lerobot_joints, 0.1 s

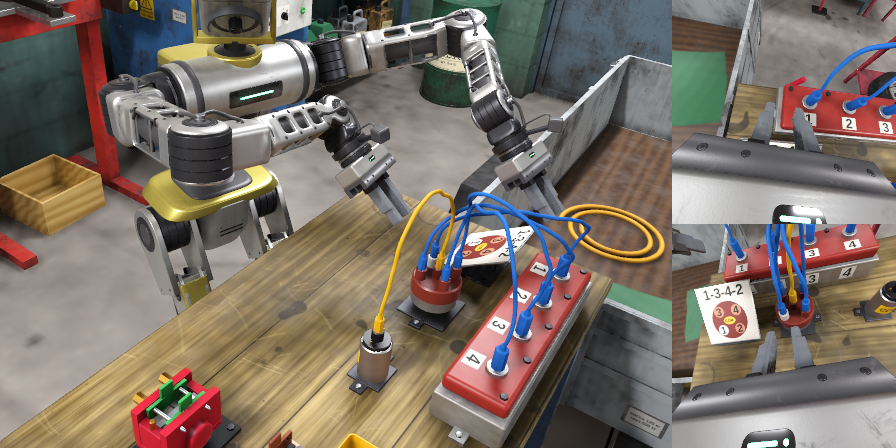R joints 101 9 -96 116 49 -81 94, 428 83 154, 70 26 -67, 34 -94 0, 21. L joints 117 56 -121 103 58 -56 70, 589 310 162, 72 13 -68, 17 -99 -1, 26. Torso joints 375. Base. Camera 1054 -646 767, -61 56 -56, 64 76 7
{"right_j1.pos": 101.0, "right_j2.pos": 9.2, "right_j3.pos": -96.2, "right_j4.pos": 116.3, "right_j5.pos": 49.1, "right_j6.pos": -81.0, "right_j7.pos": 93.8, "right_grip.pos": 19, "left_j1.pos": 117.2, "left_j2.pos": 55.8, "left_j3.pos": -120.8, "left_j4.pos": 103.4, "left_j5.pos": 57.8, "left_j6.pos": -55.8, "left_j7.pos": 70.3, "left_grip.pos": 24, "t1.pos": 375.3, "forward.pos": 0.0, "left.pos": 0.0, "turn_left.pos": 0.0}

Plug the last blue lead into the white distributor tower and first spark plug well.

{"right_j1.pos": 101.2, "right_j2.pos": 9.5, "right_j3.pos": -96.0, "right_j4.pos": 118.9, "right_j5.pos": 49.1, "right_j6.pos": -82.6, "right_j7.pos": 95.5, "right_grip.pos": 56, "left_j1.pos": 119.6, "left_j2.pos": 60.9, "left_j3.pos": -121.6, "left_j4.pos": 103.9, "left_j5.pos": 59.8, "left_j6.pos": -54.8, "left_j7.pos": 64.6, "left_grip.pos": 60, "t1.pos": 375.3, "forward.pos": 0.0, "left.pos": 0.0, "turn_left.pos": 0.0}
